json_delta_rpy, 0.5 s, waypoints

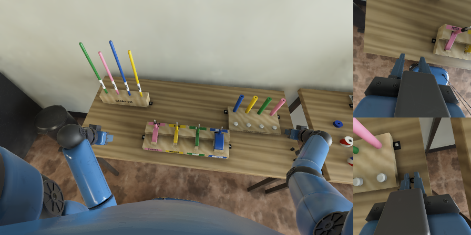R 591 -553 22, 57 0 -82, 0 -100 0, 14. L 378 349 190, 41 0 -91, 0 -100 0, 40. Base. Camera 98 7 872, 52 6 -85, 11 -99 0

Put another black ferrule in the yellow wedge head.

{"right": {"position": {"x": -4.7, "y": 77.7, "z": 67.0}, "grip": 0.00}, "left": {"position": {"x": -0.1, "y": 0.1, "z": 0.0}}, "base": {"forward": 0.1, "left": 0.0, "turn_left": 0.0}}
